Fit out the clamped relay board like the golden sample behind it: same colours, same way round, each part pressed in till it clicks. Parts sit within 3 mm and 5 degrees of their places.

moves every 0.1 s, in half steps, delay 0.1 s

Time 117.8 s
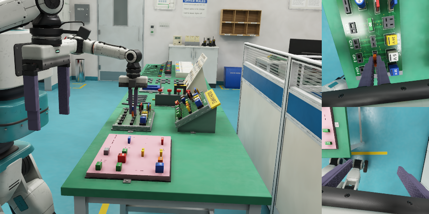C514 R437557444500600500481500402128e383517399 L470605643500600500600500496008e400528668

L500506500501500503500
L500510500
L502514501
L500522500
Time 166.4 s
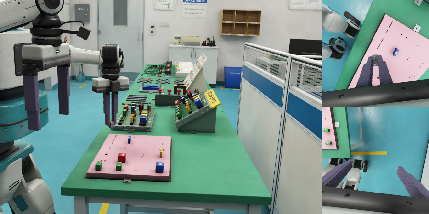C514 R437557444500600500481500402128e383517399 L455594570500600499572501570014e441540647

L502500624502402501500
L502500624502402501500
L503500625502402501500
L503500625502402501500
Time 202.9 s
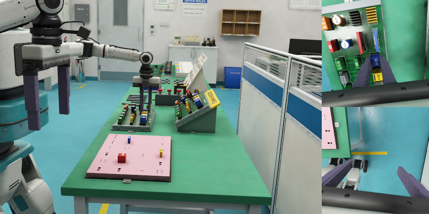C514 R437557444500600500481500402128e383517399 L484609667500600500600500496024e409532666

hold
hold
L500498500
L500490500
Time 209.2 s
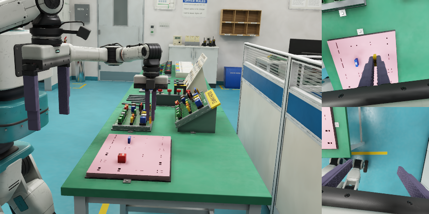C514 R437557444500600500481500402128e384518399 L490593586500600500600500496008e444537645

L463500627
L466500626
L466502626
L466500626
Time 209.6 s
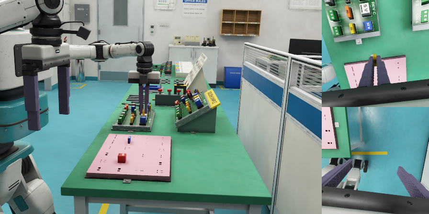C514 R437557444500600500481500402128e384518399 L482594614500600500600500496008e424534660

L466500626
L465500623
L466504621
L469508612
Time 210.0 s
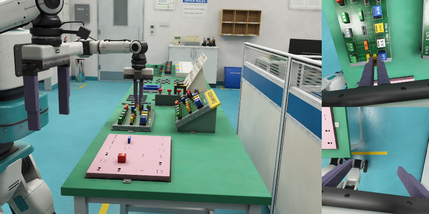C514 R437557444500600500481500402128e384518399 L475594641500600499600500496008e405530667

L475520590
L482532562
L490536533
L496534514
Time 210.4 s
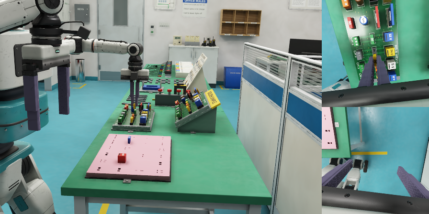C514 R437557444500600500481500402128e384518399 L471599655500600500600500496008e398528669

L500528504
L500522500
L501512498
L501506498
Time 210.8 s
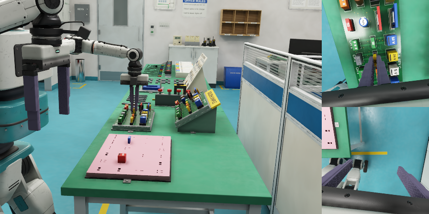C514 R437557444500600500481500402128e384518399 L470605656500600500600500496008e397528669

hold
hold
hold
L500500500501500503500
L498502499500500504500
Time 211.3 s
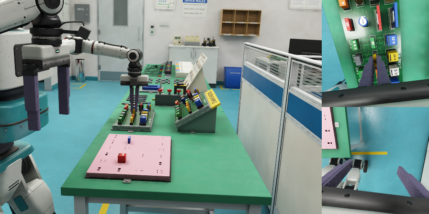C514 R437557444500600500481500402128e384518399 L471605655500600500600500496008e397528669

L500504500500500504500
L500504500
L500508500
L500514500
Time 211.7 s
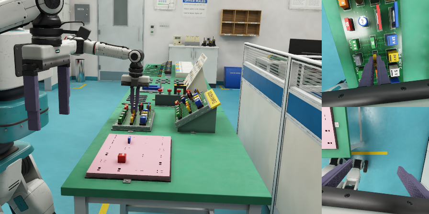C514 R437557444500600500481500402128e384518399 L471606655497600500600503496008e399529668

L500522500
L500532500
L500538500
L497542501
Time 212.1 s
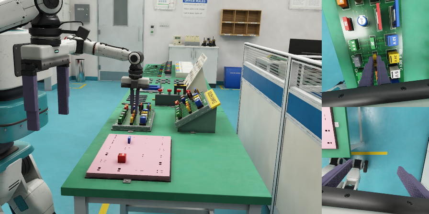C514 R437558444500600500481500402128e384518399 L471608655498600501600502497008e400529668

L497542501
hold
hold
L497516501
L497502501
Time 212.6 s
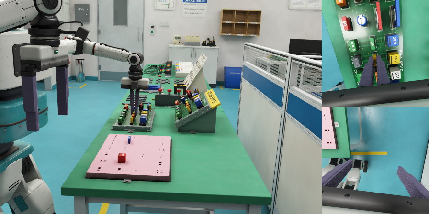C514 R437558443500600500481500402128e383518399 L471609655498600500600502496008e399529668

L497498501
hold
hold
hold
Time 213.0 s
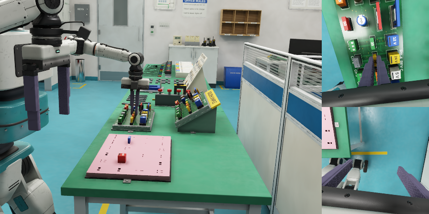C514 R437557444500600500481500402128e384518399 L471609655498600500600502496008e399529668

L498496499500500500510
L498496499500500500507
hold
hold
L500496500
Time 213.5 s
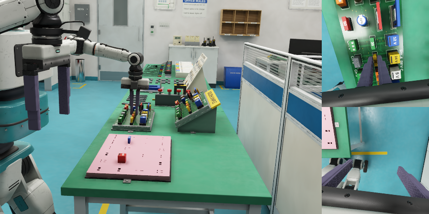C514 R437557444500600500481500402128e384518399 L470608655498600500600502496017e399528668

L502490501
L502478501
L500460500
L501444498499500502540
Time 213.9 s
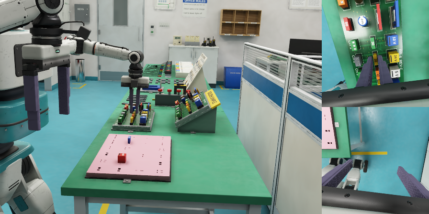C514 R437557444500600500481500402128e384518399 L471606655498600500600502496015e399528668

L505434491499500502540
L513434482500500500540
L526440464500500500540
L535448453500500500540
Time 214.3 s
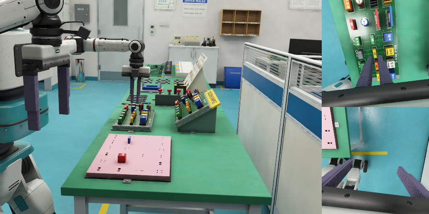C514 R437557444500600500481500402128e384518399 L472593654498600500600502496019e400528668

L530466460500500500523
L518482473
L507492488
hold
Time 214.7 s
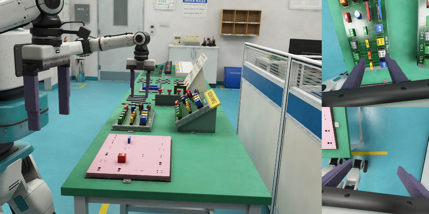C514 R437557444500600500481500402128e384518399 L478584645498600500600502496055e409531666

hold
L500502500
hold
hold
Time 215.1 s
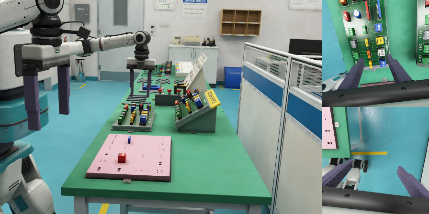C514 R437557444500600500481500402128e384518399 L478584645498600500600502496064e409531666

hold
hold
hold
hold
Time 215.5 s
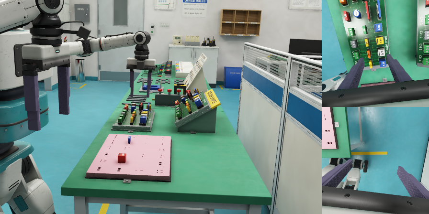C514 R437557444500600500481500402128e384518399 L478584645498600500600502496064e409531666

hold
hold
hold
hold
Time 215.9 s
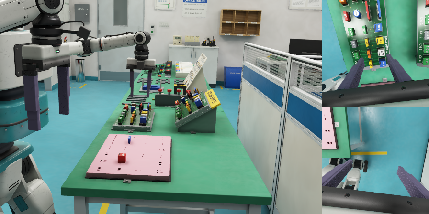C514 R437557444500600500481500402128e384518399 L478584645498600500600502496064e409531666

done
